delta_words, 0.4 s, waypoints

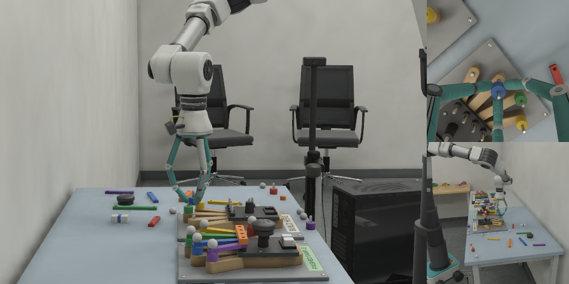R -43 375 1513, 0 100 0, -41 0 91, 18, tips 0 -14 199, 13 8 199, -14 8 199. Base. Camera 458, 0 16 99, 100 0 0

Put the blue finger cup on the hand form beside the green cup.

R right 1 away 2 close 15t500504499i495497498m505497498 B500500500
